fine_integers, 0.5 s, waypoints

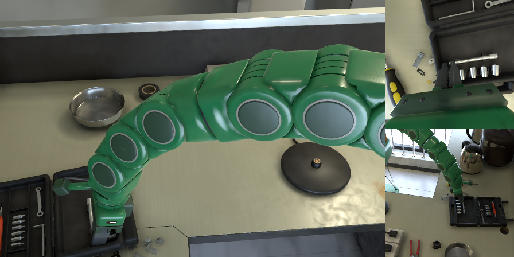R 357 785 27, -5 30 -95, 98 19 1, 8. Camera -129 637 759, 73 -6 -68, -8 -100 0
35736,78488,2741,-18435,-22257,-2968,763

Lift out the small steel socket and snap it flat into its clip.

35741,78495,3139,-18444,-22266,-2946,638
